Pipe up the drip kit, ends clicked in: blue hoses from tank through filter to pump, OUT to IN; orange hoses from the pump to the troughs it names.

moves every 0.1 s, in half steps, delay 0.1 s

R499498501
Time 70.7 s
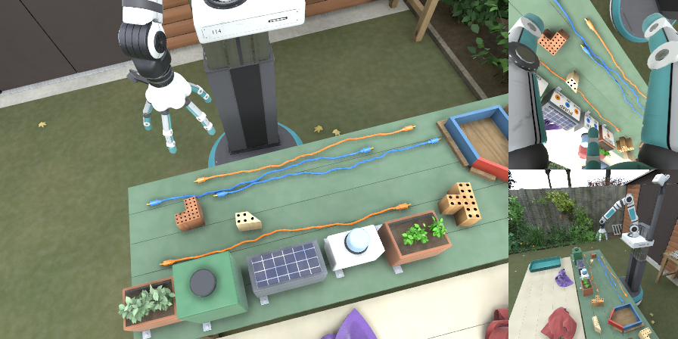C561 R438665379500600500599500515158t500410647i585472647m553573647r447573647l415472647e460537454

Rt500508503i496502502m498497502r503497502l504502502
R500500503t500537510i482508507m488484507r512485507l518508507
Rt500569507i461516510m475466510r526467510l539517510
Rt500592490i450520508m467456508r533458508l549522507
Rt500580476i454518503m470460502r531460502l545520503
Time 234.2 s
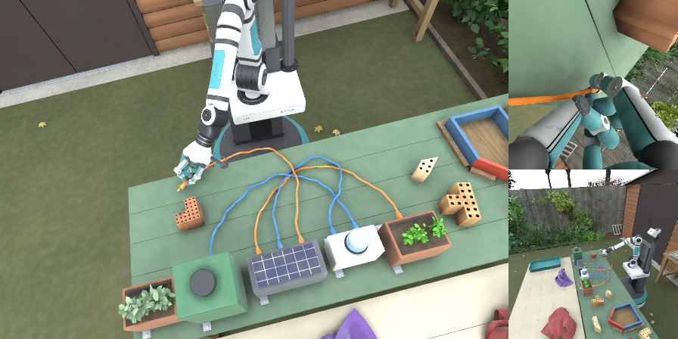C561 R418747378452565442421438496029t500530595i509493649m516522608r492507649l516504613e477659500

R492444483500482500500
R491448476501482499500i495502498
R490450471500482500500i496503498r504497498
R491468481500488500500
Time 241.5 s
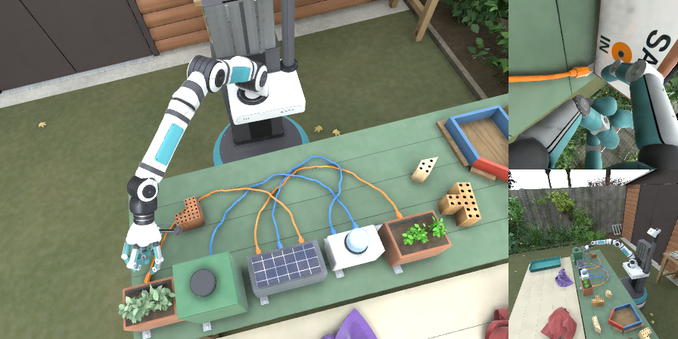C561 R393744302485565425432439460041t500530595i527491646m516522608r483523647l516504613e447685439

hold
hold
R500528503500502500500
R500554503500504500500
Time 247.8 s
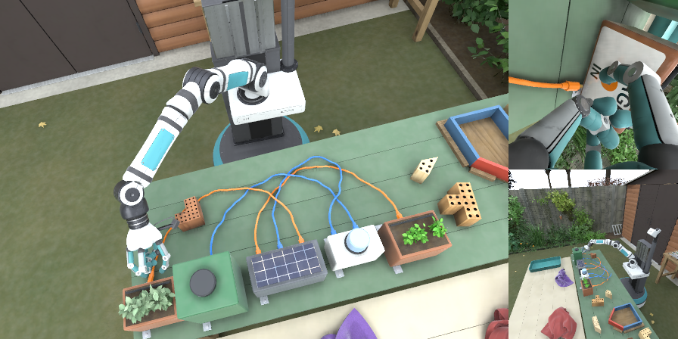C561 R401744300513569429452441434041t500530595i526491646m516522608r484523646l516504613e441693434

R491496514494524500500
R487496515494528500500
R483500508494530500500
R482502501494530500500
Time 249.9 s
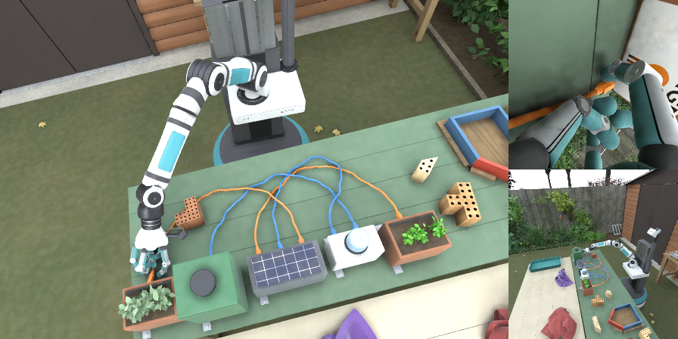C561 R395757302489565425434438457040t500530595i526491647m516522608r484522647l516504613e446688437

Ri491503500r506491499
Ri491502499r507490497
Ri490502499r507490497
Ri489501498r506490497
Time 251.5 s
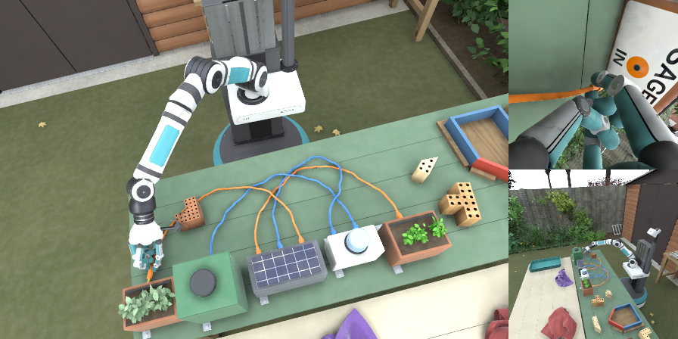C561 R395748305501567425443439445026t500530595i512492650m516522608r494504646l516504613e443687439

R515476525503472500500
R516486523503478500500
R514492515501488499500
R505496506500496500500
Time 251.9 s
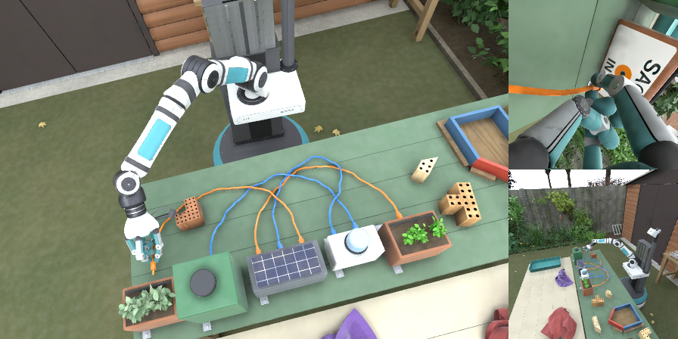C561 R398744310515569429454441433026t500530596i512493650m516522608r495504646l516504613e441687441

hold
hold
R500498489503500500500
R502498476503502500500
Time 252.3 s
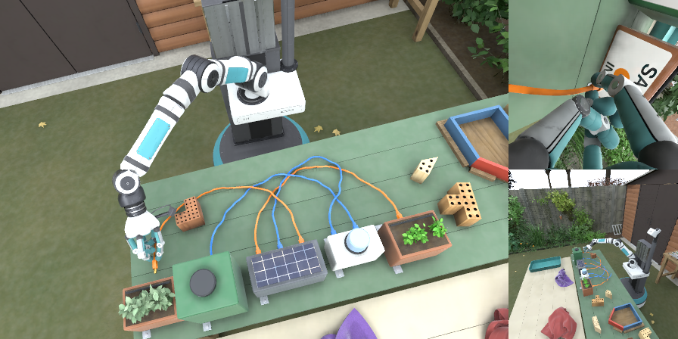C561 R398744310516568429455441433026t500530595i512493650m516522608r495504646l516504613e441687441

R504498472
R505496479500500500500
R502496487
R502498493
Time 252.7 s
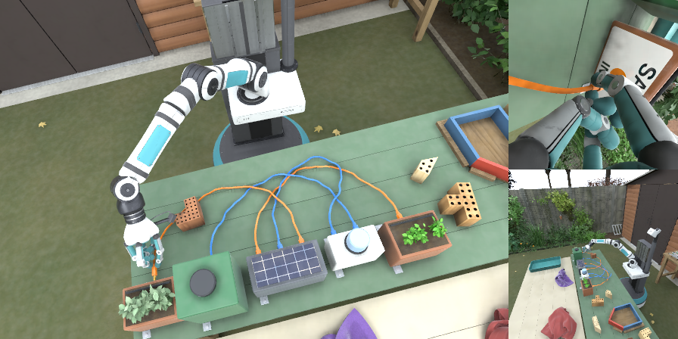C561 R399744304515570430454442432027t500530596i512493650m516522608r495504646l516504613e440692436

hold
hold
hold
R503496500
R504496496
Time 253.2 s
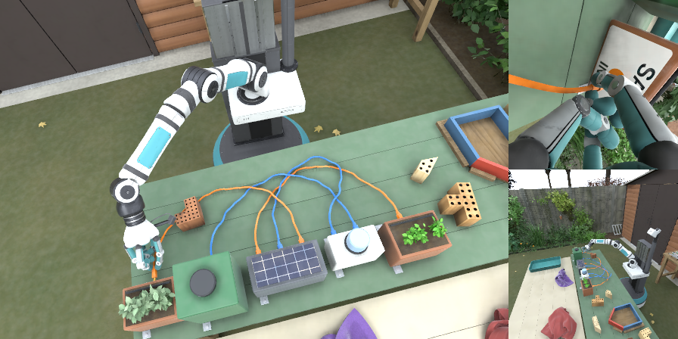C561 R399745303516570430454442432026t500530595i512493650m516522608r495504646l516504613e440693435

R503498494
R503498494
R502498496
R503498497
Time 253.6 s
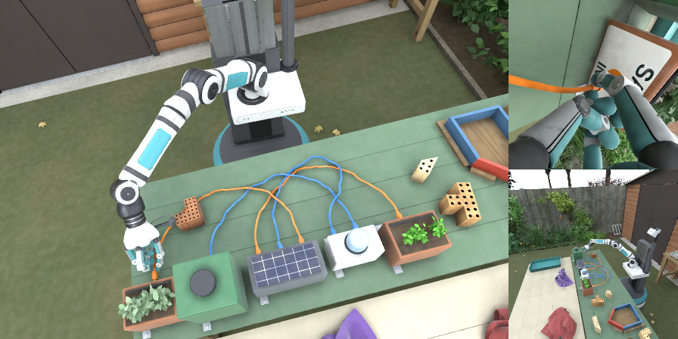C561 R399744302516570430454442432027t500530596i512493650m516522608r495504646l516504613e440694434

hold
hold
R501496501
hold
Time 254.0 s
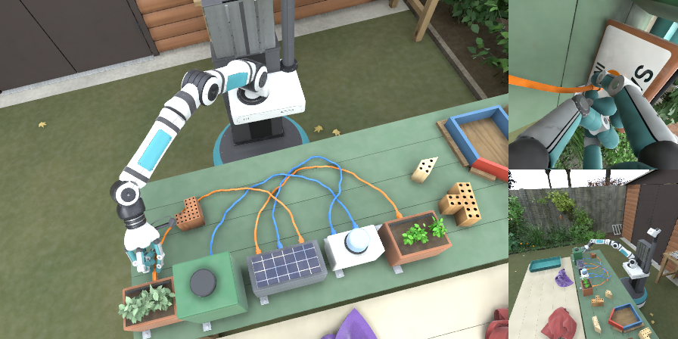C561 R400745301516570430454442432026t500530596i512493650m516522608r495504646l516504613e440694434

hold
R501496499
R502494493
R503494489494500500500
R506494489492500500500
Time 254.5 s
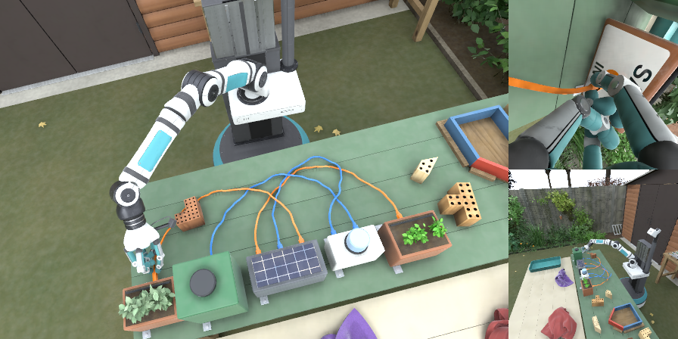C561 R400744300516569430454442433026t500530596i511491649m516522608r494503646l516504613e440695433

R504496493
hold
R504498496499500499500
hold
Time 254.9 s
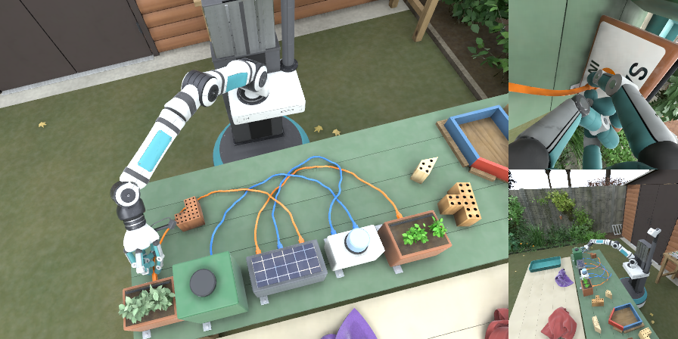C561 R400744299516567428454440434026t500530596i509489649m516522608r494502645l516504613e440695433

R503500497
R504500496497500500500
R506498489493500498500
R508496482490500498500
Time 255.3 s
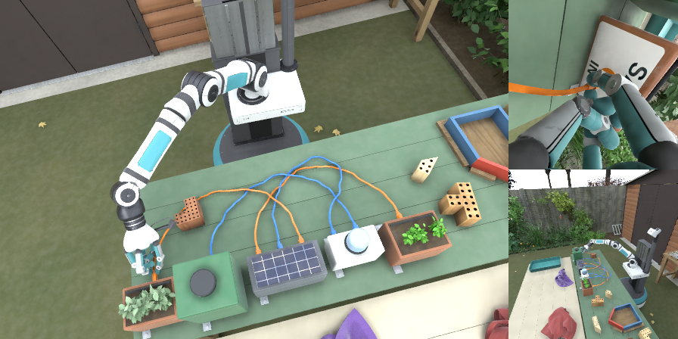C561 R400744299516567427454440435026t500530595i509488648m516522608r494502645l516504613e440695433

R509498480490500498500
R511496479490500498500
R511498479493500498500
R511500479
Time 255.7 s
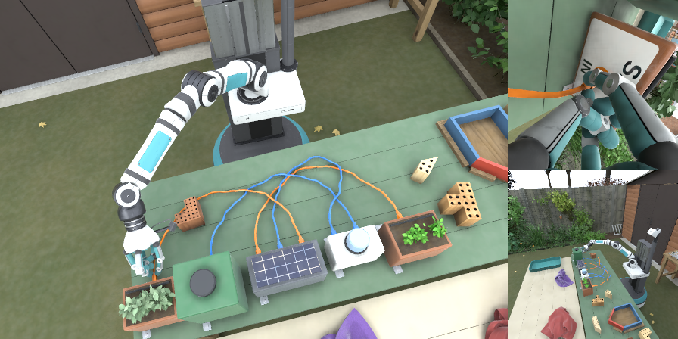C561 R400742297517562423453436439028t500530596i505483647m516522608r491497643l516504613e440696433

hold
R510504482
R510502482
R512498483
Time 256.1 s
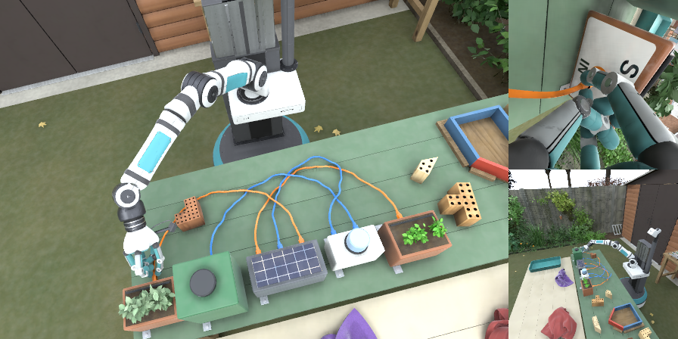C561 R400742296517561423453436439029t500530595i505482646m516522608r491496643l516504613e439696433

R509498486
hold
hold
R506502497
R504506504500502500500
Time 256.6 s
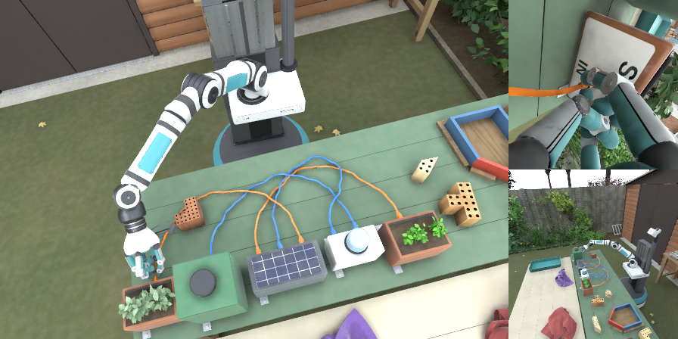C561 R401742295517562423453436439028t500530596i505482646m516522608r491497643l516504613e440697432

R501508510503500500500
R500508514504500502500
R498506516504500502500i495510496r508495495
R498502513504500502500i492507495r505492494
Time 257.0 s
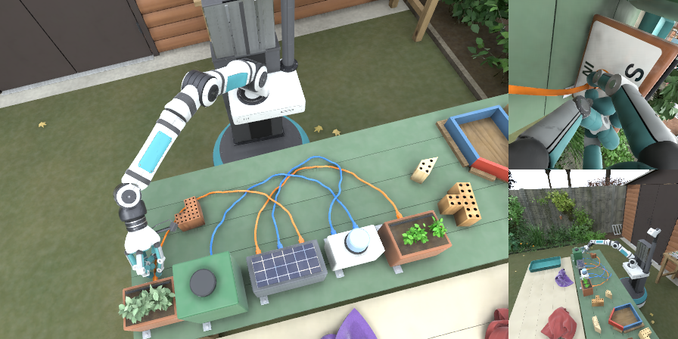C561 R400744298516563424454437437026t500530595i510491649m516522608r497505646l516504613e440694434

R498500510i491504495r504489493
Ri490502495
Rr503492495
Ri491501496
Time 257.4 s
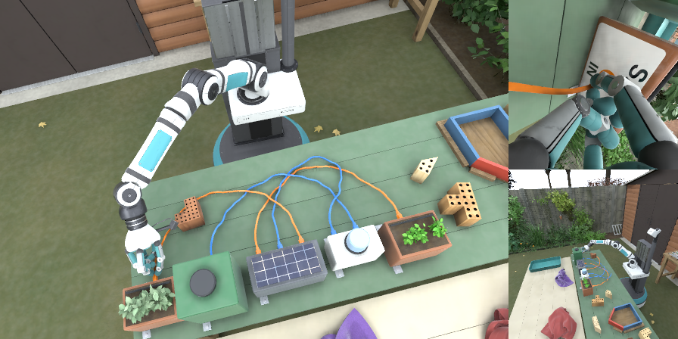C561 R400744299516564425454438437024t500530596i510493649m516522608r498502644l516504613e440694434

Ri507498501r494508503
Ri509497501r494508501
hold
Ri509498500r495508501
Ri510499500r495508500
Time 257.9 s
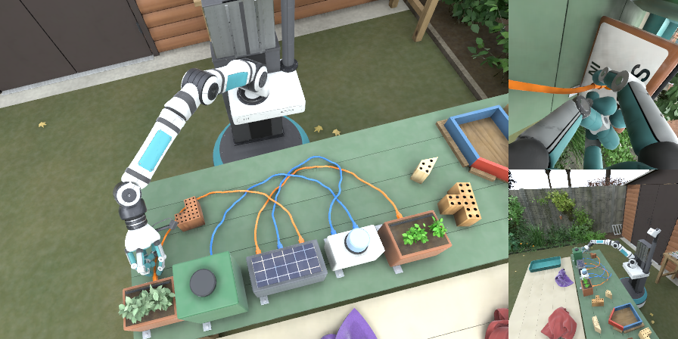C561 R400745299516565425454438436029t500530595i518490649m516522608r493509645l516504613e440694434

Ri510500499r494508500
Ri506501498r493509501
Rr494509502
hold
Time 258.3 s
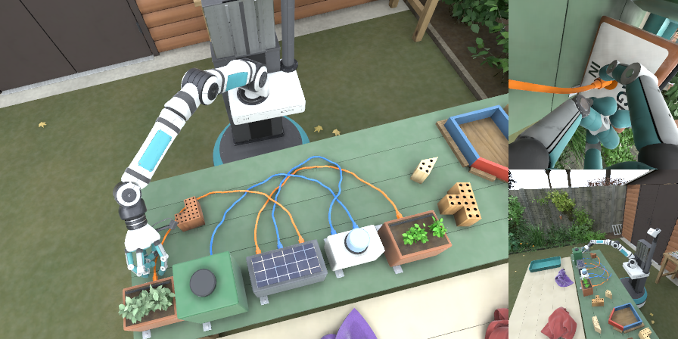C561 R400745299516565425454438436037t500530596i526491648m516522608r486518645l516504613e440694434

hold
R500472511
R496446523
R492438535
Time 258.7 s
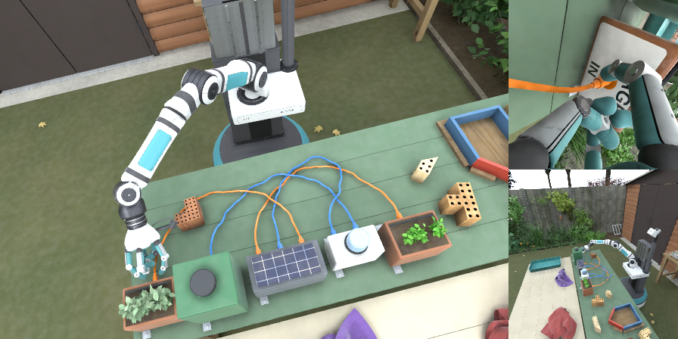C561 R400743300516565425454438436040t500530595i527491647m516522608r484523647l516504613e440693435

R493446539
R495466527
R501488510
hold
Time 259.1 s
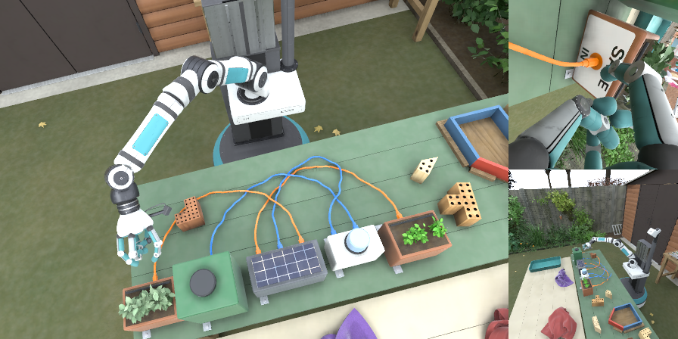C561 R398732307516564425454438437041t500530596i527491647m516522608r484523647l516504613e441687440

R501498501
hold
R500490503e499494499
R501476501e499480499
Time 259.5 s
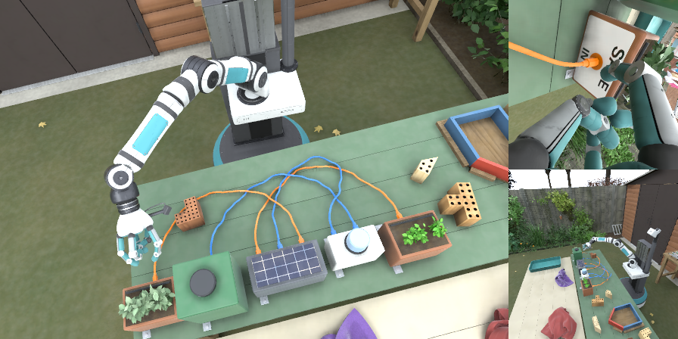C561 R398732307516565425454438436041t500530595i527491647m516522608r484523647l516504613e441686440

R501462501e499466499
R501452501e499460499
R501446501e499460499
R500448503e500460500
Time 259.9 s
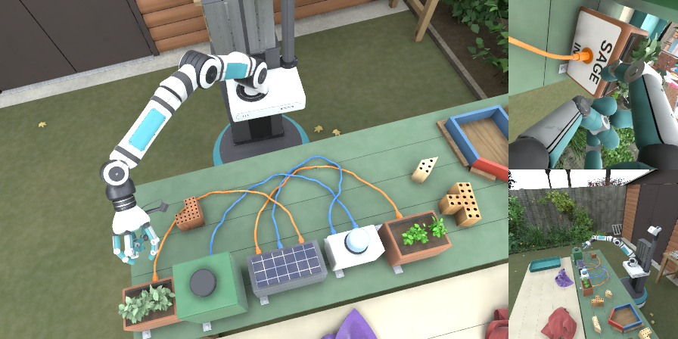C561 R398723306516565425454438436041t500530596i527491647m516522608r484523647l516504613e441678440

R501456504e500460500
R503460503e499462499
R501460501e499464499
R501460501e499464499
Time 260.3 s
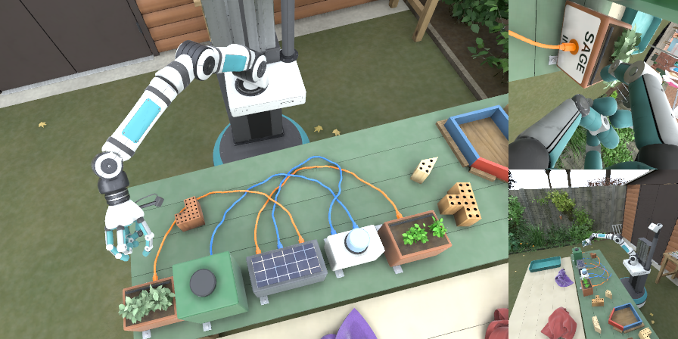C561 R398715307516565425454438436041t500530596i527491647m516522608r484523647l516504613e441671440

R500462503e499464499
R500460503e499462499
R500460503e499460499
R503466503e499460499
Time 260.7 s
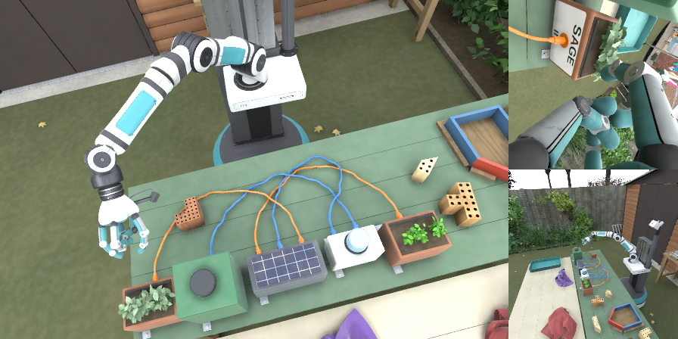C561 R398706306516565425454438436041t500530595i527491647m516522608r484523647l516504613e441663440

R503480503e499472499
R501492501
hold
hold
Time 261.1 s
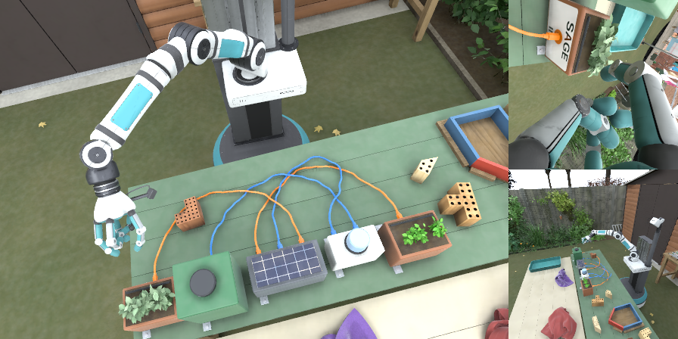C561 R398702306516565425454438436041t500530596i527491647m516522608r484523647l516504613e441657440

hold
Ri498501500r493510500
Rr492511501
Rr492512501
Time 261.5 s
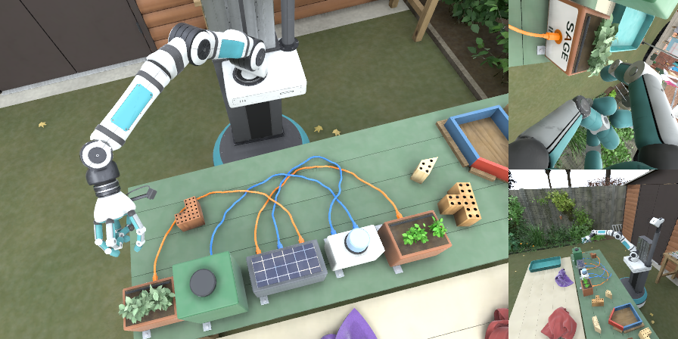C561 R398702306516565425454438436044t500530595i526491647m516522608r481526647l516504613e441657440

Rr491513501
Rr491512500
Rr491512499
Rr493509499
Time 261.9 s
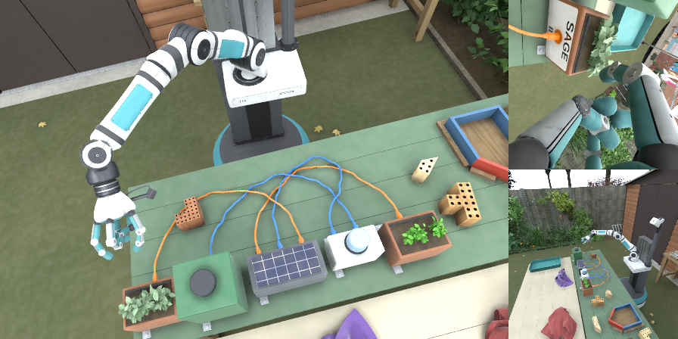C561 R398702306516565425454438436056t500530596i525492647m516522608r471541648l516504613e441657440

hold
hold
R532502514503492500500
R564506525506482503500
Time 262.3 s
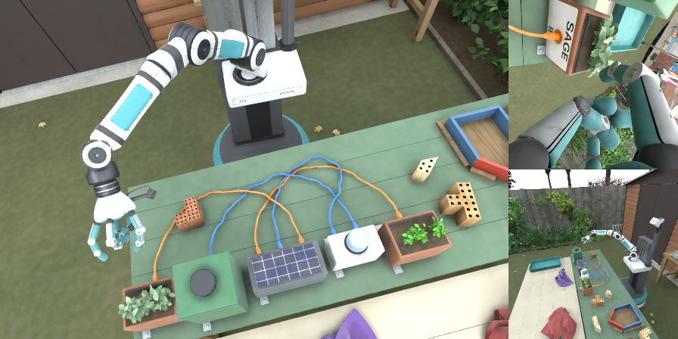C561 R399702307517565426454438436061t500530595i525492647m516522608r465548647l516504613e442656441

R587506531508478506500
R598508534510474507500
R602510536510472507500
R599510536510472507500
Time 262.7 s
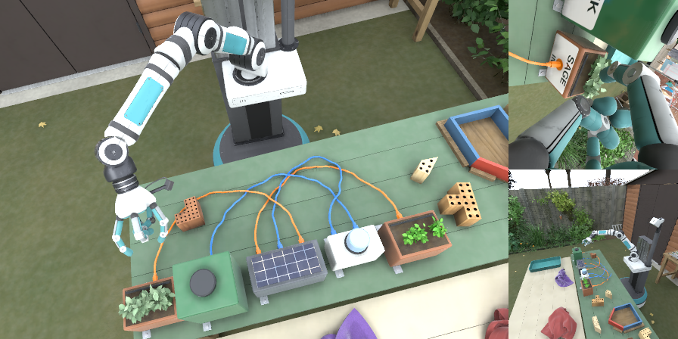C561 R419705313526570434469441425061t500530596i525492647m516522608r465548647l516504613e450649446

R602510536510472507500
R602510536510472507500
R599510536508472509500
R599510536507472507500
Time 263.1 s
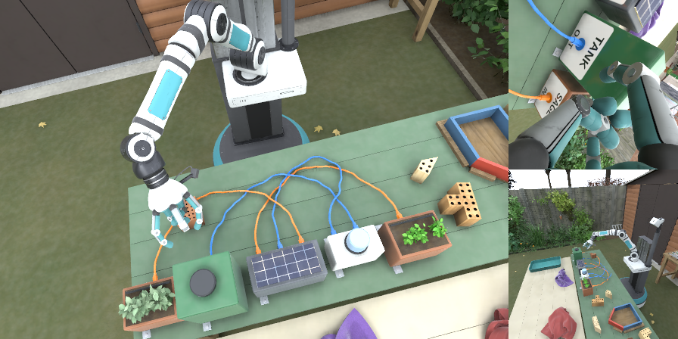C561 R441708321534576445490445417061t500530595i525492647m516522608r465548647l516504613e458644450

R601510534507474507500
R601508534507474510500
R601506534507472510500
R599506536505472509500
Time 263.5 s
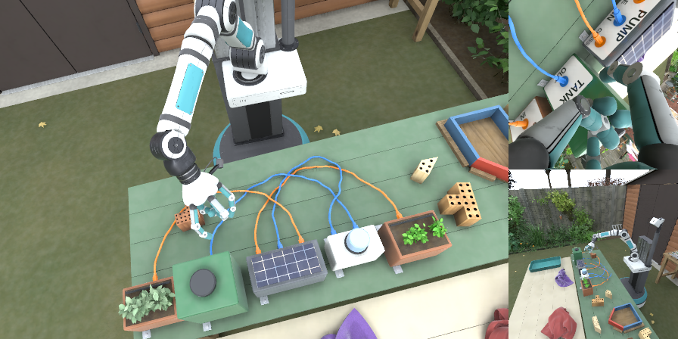C561 R464710328539581456511449415061t500530596i525492647m516522608r465548647l516504613e465640453

R599506536504472510500
R599506536504472510500
R601504534504472510500
R601504534504474510500
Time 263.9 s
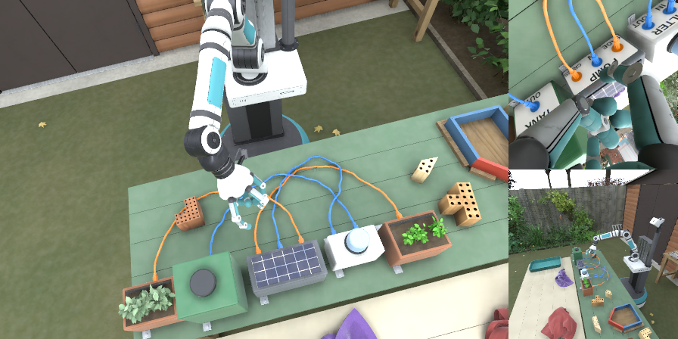C561 R484712335540585466530453417061t500530596i525492647m516522608r465548647l516504613e470639456

R602504536504474510500
R601504537502472511500
R599504536501472510500
R599504536501472510500
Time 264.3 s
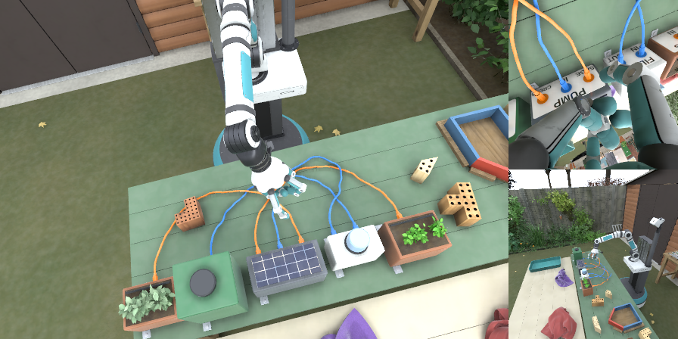C561 R506714343538589477550459424061t500530595i525492647m516522608r465548647l516504613e477638457

R601506534500472511500
R601506534500474511500
R599504536498474510500
R599504536498472510500
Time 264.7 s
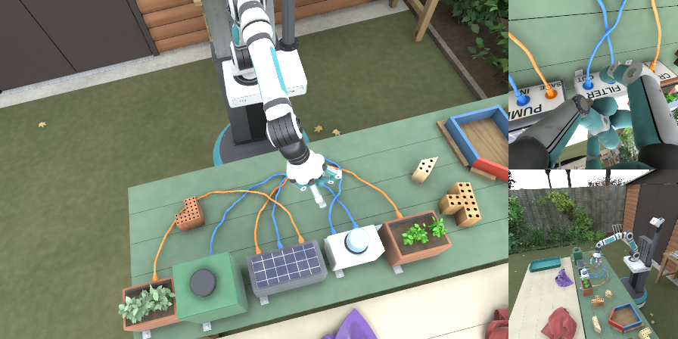C561 R532716351534593485570465438061t500530596i525492647m516522608r465548647l516504613e486638457

R599504536498472510500
R599506536498474510500
R599504536498474510500
R599504536497472508500
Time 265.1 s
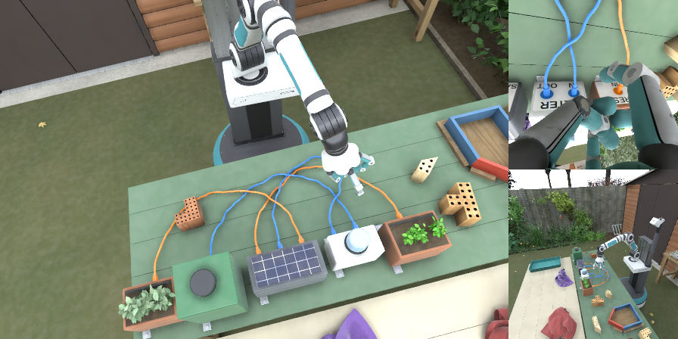C561 R552717358529595490583470453061t500530595i525492647m516522608r465548647l516504613e492640456

R599504536495472510500
R598506537495474510500
R599506536494474508500
R599504536494474508500
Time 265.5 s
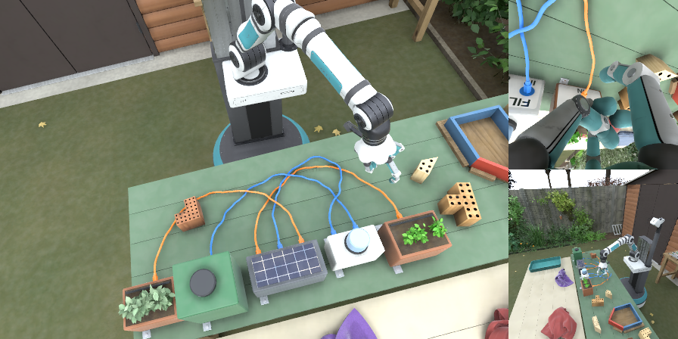C561 R574719365523597492593476472061t500530596i525492647m516522608r465548647l516504613e503645454

R601504537494472508500
R599506536494472508500
R597514536493474507500
R589524534491476505500
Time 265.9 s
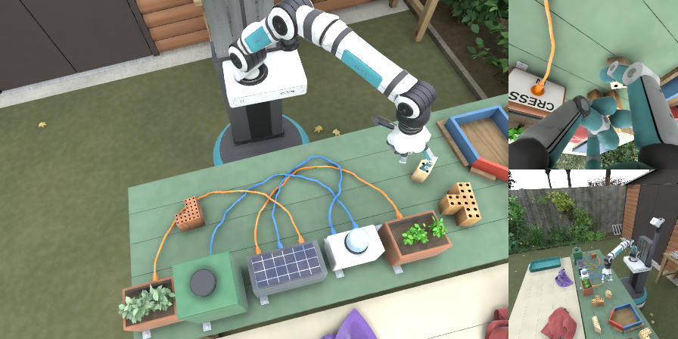C561 R600721373517598492598483496061t500530595i525492647m516522608r465548647l516504613e519655451

R563538526493480504500
R532546514496484504500
R511530506
hold
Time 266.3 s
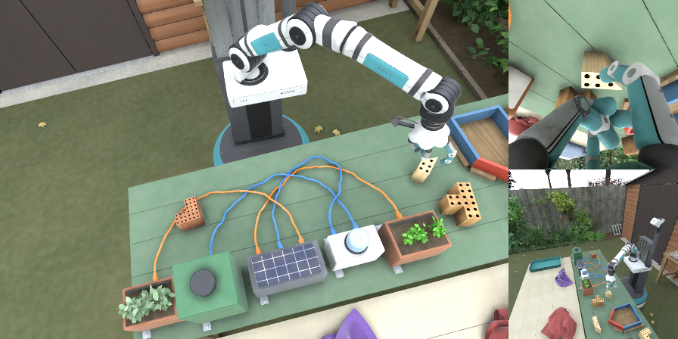C561 R611729378514599490599487509061t500530596i525492647m516522608r465548647l516504613e526660451

R496498501499500499500
hold
hold
hold
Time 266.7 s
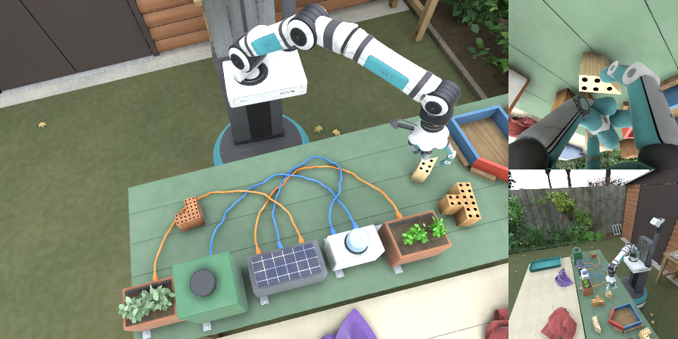C561 R612730378514598490599487510061t500530596i525492647m516522608r465548647l516504613e526660451

hold
hold
R496496501
hold
R496498501
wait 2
